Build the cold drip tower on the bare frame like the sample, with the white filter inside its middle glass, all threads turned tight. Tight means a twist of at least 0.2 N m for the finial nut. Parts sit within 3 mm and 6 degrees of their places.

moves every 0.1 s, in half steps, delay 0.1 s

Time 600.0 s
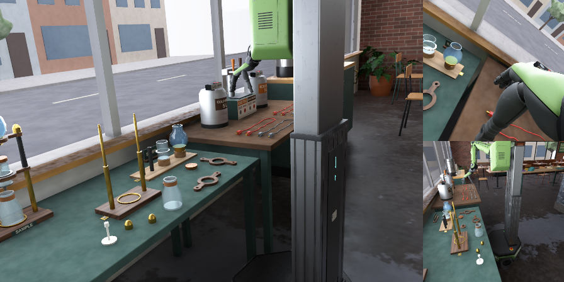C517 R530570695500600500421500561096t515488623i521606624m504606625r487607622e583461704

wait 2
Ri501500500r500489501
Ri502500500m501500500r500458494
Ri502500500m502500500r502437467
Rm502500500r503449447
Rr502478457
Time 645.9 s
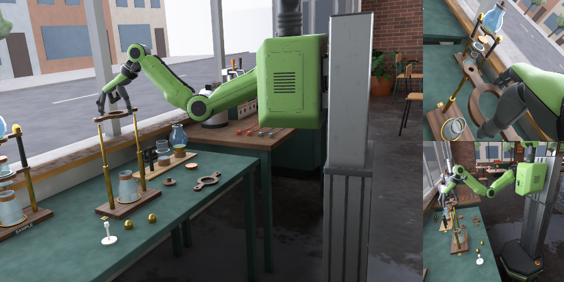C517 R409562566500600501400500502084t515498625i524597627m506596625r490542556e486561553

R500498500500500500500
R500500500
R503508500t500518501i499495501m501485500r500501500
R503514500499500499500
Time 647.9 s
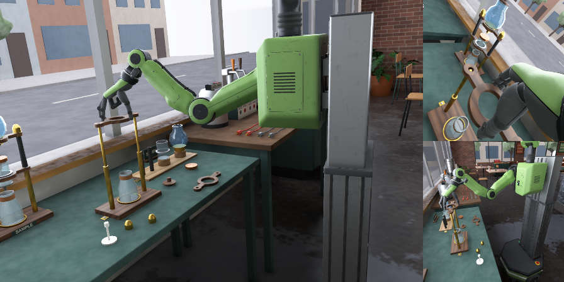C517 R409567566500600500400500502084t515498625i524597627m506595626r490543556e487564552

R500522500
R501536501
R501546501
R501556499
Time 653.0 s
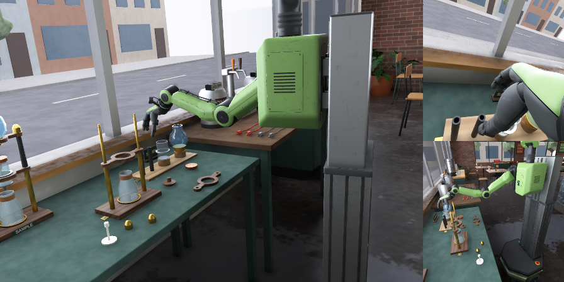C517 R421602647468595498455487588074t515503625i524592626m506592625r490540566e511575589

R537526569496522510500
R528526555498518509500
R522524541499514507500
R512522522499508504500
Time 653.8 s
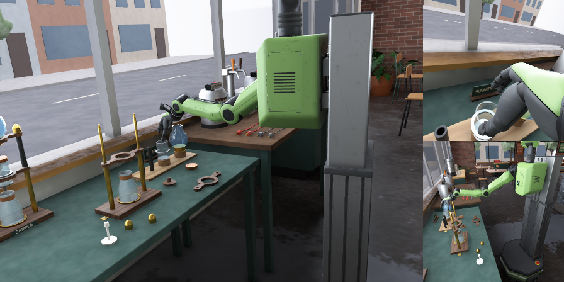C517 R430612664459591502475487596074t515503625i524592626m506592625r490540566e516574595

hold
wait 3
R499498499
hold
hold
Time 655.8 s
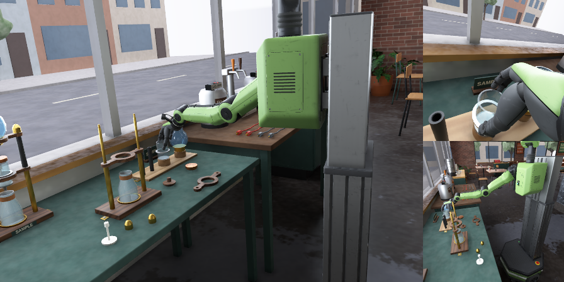C517 R430623665458591501472486595074t515503625i524592626m506592625r490540566e514573594

Rt500503500i500497500m500496500
Ri500496500m500495500
Rt500503500i500496500m500495500
Rt500503500i500496500m500495500
Rt500503500i500496500m500495500
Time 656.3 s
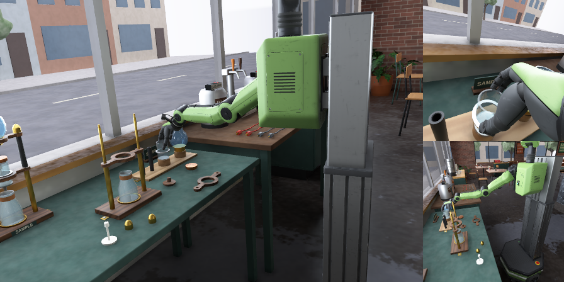C517 R430623665458591501472486595067t515505625i523588626m506587625r490540566e514573594

Rt500503500i500496500m500495500
Rt500503500i500496500m500495500
Rt500504500i500496500m500495500
Ri500495500m500495500
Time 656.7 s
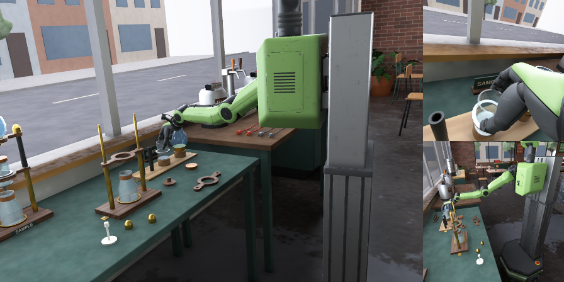C517 R430623665458591501472486595056t515510625i523582626m506580625r490540566e514573594

Rt500504500i500495500m500495500
R499500499t500499500i500495500m501500500
Ri500495500m500501500
Rt500505499i500498499m500497499r500500499
Rt501515498i500496499m500493498r500500497
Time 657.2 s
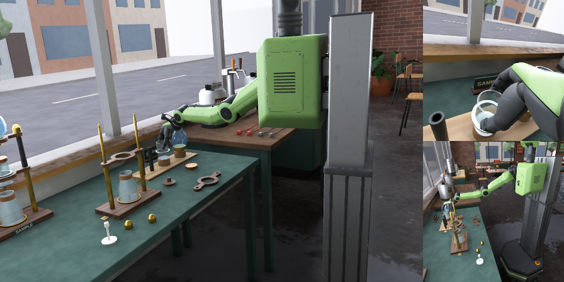C517 R430623665458591501472486595054t515509625i524577626m506578625r490540566e514573594

Rt501523497i499492499m500489498
Rt501522497i499490499m500489498r500500497
Rt501523496i499488498m500487497r500500497
Rt501522497
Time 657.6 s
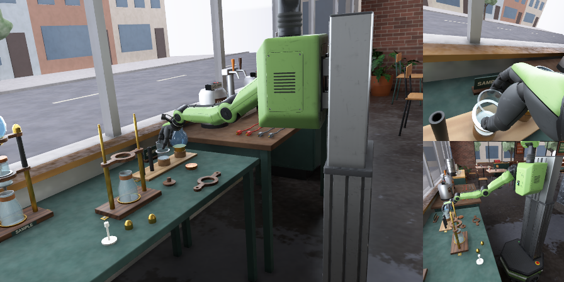C517 R430623665458591501472486595050t515513624i524577625m506577625r490540563e514573594

Rr500500497
Rt502523497m499488497r500501497
hold
Rr500501497
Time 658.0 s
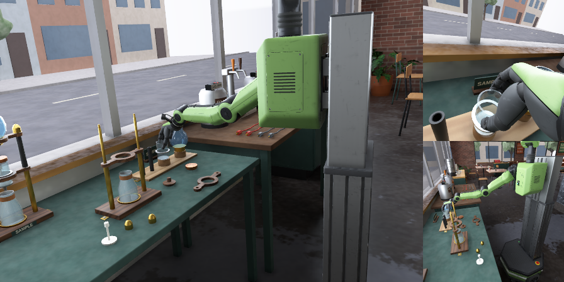C517 R430623665458591501472486595049t515512624i524576625m506576625r490541559e514573594

R501500501
hold
R501500501r500501499
hold
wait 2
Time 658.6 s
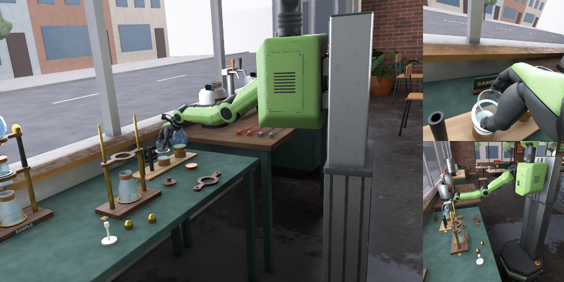C517 R430623665458591501473486595049t516512625i524576625m506576625r490542556e514573595

R501490499
R501478499500502500500
R500460500500502500500
R500448500500502500500
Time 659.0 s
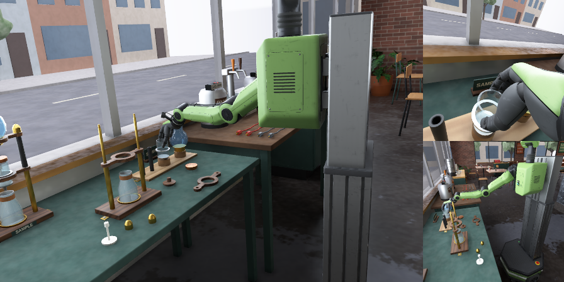C517 R430619665459591502473486595049t516512625i524576625m506576625r490542556e515574595

R507438501500504500500
R516432503500508500500
R530424506500510500500
R543418504500512500500
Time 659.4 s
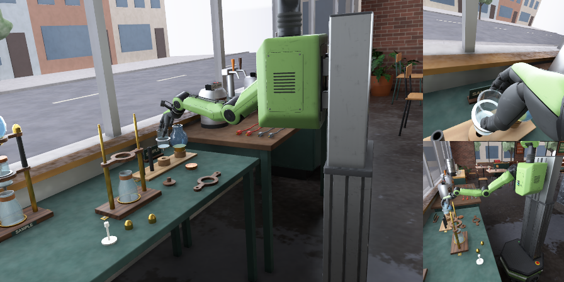C517 R433606666459591503477486596049t516512625i524576625m506576625r490542556e517575596

R551416500499516499500
R554414497499516499500
R552420496499516499500
R549426496497516500500
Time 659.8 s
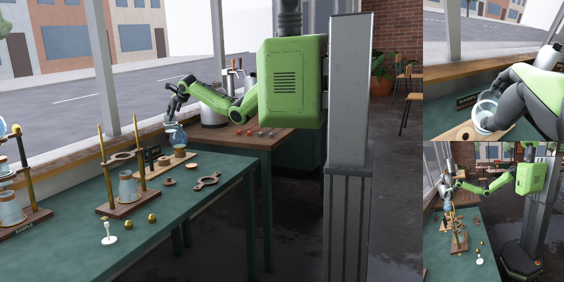C517 R445586666460591508490487599049t516512625i524576625m506576625r490542556e525576600

R542438495497514500500
R534450495499512499500
R525464499499508499500
R517476499499506499500
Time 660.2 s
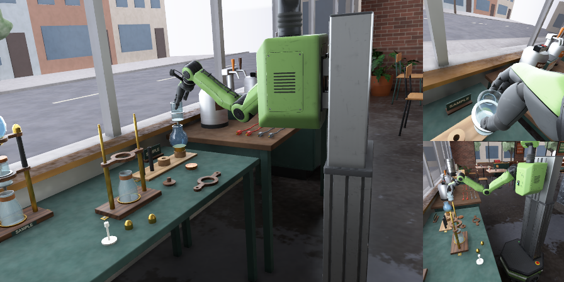C517 R453575665461591510499488599049t516512625i524576625m506576625r490542556e527574603

R510488498t500524496r500501500
hold
R500498500
hold
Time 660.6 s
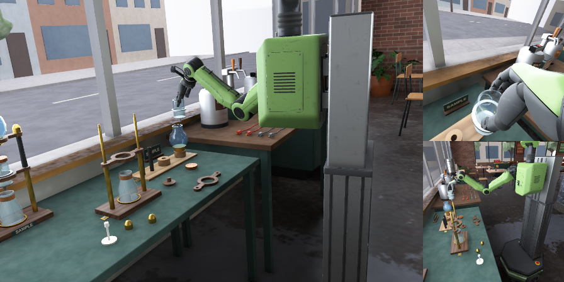C517 R455574665461592510500489599049t514512624i524576625m506576625r490543556e527574604

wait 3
R500498497
Rt503523496
hold
hold
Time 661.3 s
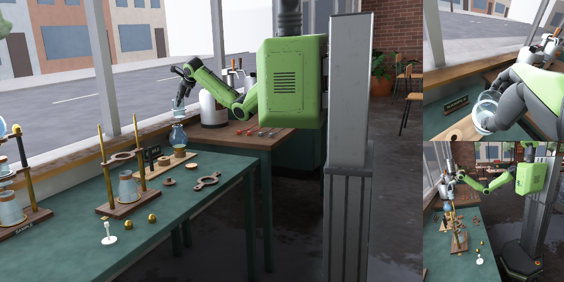C517 R455573665461592510500489599049t515512624i524576625m506576625r490543556e527574604

B500500503
B500500512
R499498499 B500500525
R497498497 B500500538
